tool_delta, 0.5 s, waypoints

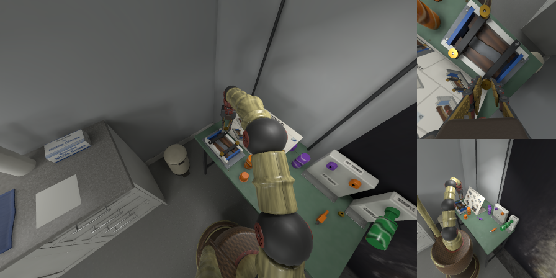R 122 753 588, 0 100 -1, -98 0 18, 25. Base. Camera 877, 0 84 55, 100 0 0

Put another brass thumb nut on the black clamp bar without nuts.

R500499512500499500475 B500500500
